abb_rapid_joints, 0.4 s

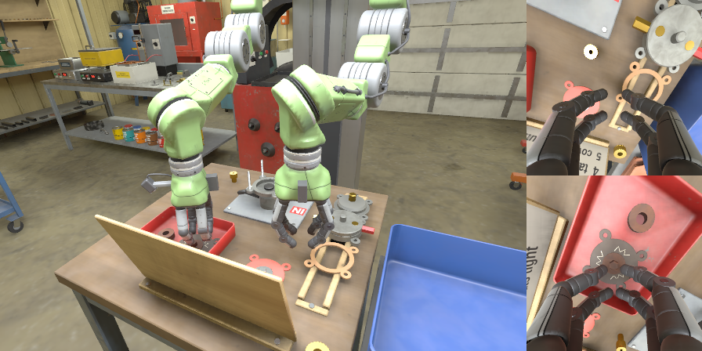R joints -14 26 40 17 149 100 -47, 610 -63 862, 0 0 -100, -86 -50 0, 17, tips 19 -16 146, 18 16 146, -18 9 143, -18 -10 144. L joints -6 15 28 61 132 131 69, 568 149 894, -1 1 -100, -35 94 1, 19, tips 19 18 146, 18 -17 147, -18 -18 147, -18 18 147. Torso joints 785. Base. Camera 975 296 1251, -78 -42 -47, -45 89 -5
T_ROB_R: MoveAbsJ [-14.3,26.4,40.0,17.0,149.2,99.8,-46.5], vmax, fine, tool0;
T_ROB_R: g_MoveTo 16.7;
T_ROB_R: Set_thumb [18.7,-16.4,146.4];
T_ROB_R: Set_index [18.4,16.3,146.4];
T_ROB_R: Set_middle [-18.4,9.4,143.5];
T_ROB_R: Set_ring [-18.4,-9.6,143.6];
T_ROB_L: MoveAbsJ [-5.9,14.7,27.9,61.2,132.0,131.0,68.6], vmax, fine, tool0;
T_ROB_L: g_MoveTo 19.0;
T_ROB_L: Set_thumb [18.5,17.7,146.5];
T_ROB_L: Set_index [18.4,-17.3,146.6];
T_ROB_L: Set_middle [-18.4,-17.6,146.5];
T_ROB_L: Set_ring [-18.4,17.6,146.5];
Set_torso [785.0];
Set_base [0.0,0.0,0.0];

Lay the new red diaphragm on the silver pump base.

T_ROB_R: MoveAbsJ [-12.8,5.1,63.1,22.8,143.9,110.7,-58.7], vmax, fine, tool0;
T_ROB_R: g_MoveTo 18.3;
T_ROB_R: Set_thumb [18.7,-17.2,146.4];
T_ROB_R: Set_index [18.4,16.6,146.4];
T_ROB_R: Set_middle [-18.4,16.6,145.9];
T_ROB_R: Set_ring [-18.4,-16.9,146.2];
T_ROB_L: MoveAbsJ [-9.4,37.2,9.9,44.6,143.6,111.6,94.4], vmax, fine, tool0;
T_ROB_L: Set_thumb [18.6,17.8,146.5];
T_ROB_L: Set_index [18.4,-17.3,146.1];
T_ROB_L: Set_middle [-18.4,-17.9,146.0];
T_ROB_L: Set_ring [-18.4,17.7,146.5];
Set_base [-0.1,0.0,0.0];
